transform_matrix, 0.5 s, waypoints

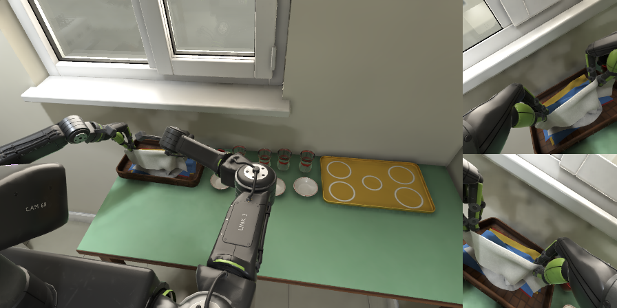R 628 58 105, 8 19 -98, 99 8 10, 0, tips 14 39 126, 23 50 126, 8 50 126, -10 43 56, -22 42 51. L 614 223 130, 8 -22 -97, -99 7 -10, 0, tips 14 -40 126, 26 -46 124, 6 -51 127, -10 -43 56, -22 -42 51. Base. Camera -38 -289 819, 68 15 -71, 17 -98 -5
right matrix: -0.100 0.992 0.081 0.628 0.978 0.083 0.191 0.058 0.183 0.098 -0.978 0.105; gripper: 0.000; thumb: 0.014 0.039 0.126; index: 0.023 0.050 0.126; middle: 0.008 0.050 0.126; ring: -0.010 0.043 0.056; little: -0.022 0.042 0.051
left matrix: -0.092 -0.992 0.084 0.614 -0.974 0.072 -0.217 0.223 0.209 -0.102 -0.973 0.130; gripper: 0.000; thumb: 0.014 -0.040 0.126; index: 0.026 -0.046 0.124; middle: 0.006 -0.051 0.127; ring: -0.010 -0.043 0.056; little: -0.022 -0.042 0.051
base: 0.000 0.000 0.000

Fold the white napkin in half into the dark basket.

right matrix: -0.104 0.989 0.106 0.632 0.979 0.084 0.184 0.057 0.173 0.123 -0.977 0.099; thumb: 0.018 0.070 0.111; index: 0.020 0.037 0.120; middle: 0.004 0.035 0.117; ring: -0.010 0.042 0.056
left matrix: -0.100 -0.987 0.122 0.620 -0.973 0.071 -0.218 0.223 0.207 -0.141 -0.968 0.121; thumb: 0.019 -0.073 0.112; index: 0.019 -0.035 0.120; middle: 0.005 -0.035 0.118; little: -0.021 -0.042 0.051
